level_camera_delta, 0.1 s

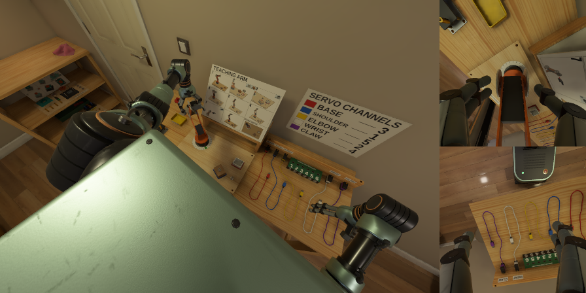R 431 657 57, 0 100 0, -75 0 66, 126, tips 0 -75 146, 12 74 147, -12 74 147. L -162 652 642, 7 99 -14, 91 -1 40, 72, tips 0 45 146, 12 -44 146, -12 -44 146. Base. Camera 879, 0 86 51, 100 0 0

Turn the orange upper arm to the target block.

R500500500m500500500 L501514498500500500501t500500500i500500500m500499500 B500500500
